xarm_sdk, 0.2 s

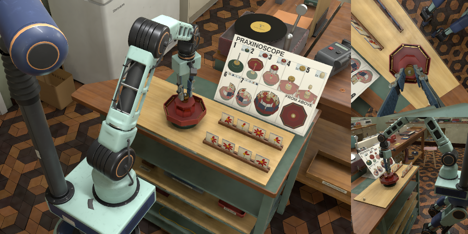R 535 47 956, -1 0 -100, -90 44 0, 28. Base. Camera -506 -549 1996, 61 38 -70, 53 -85 0
arm.set_servo_cartesian([535.0, 47.4, 956.2, 179.7, -0.3, -115.9])
arm.set_gripper_position(173)
base.move(0.0, 0.0, 0.0)

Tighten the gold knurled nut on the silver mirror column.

arm.set_servo_cartesian([536.3, 47.8, 956.2, 179.7, 0.1, -143.4])
arm.set_gripper_position(0)
base.move(0.0, 0.2, 0.0)
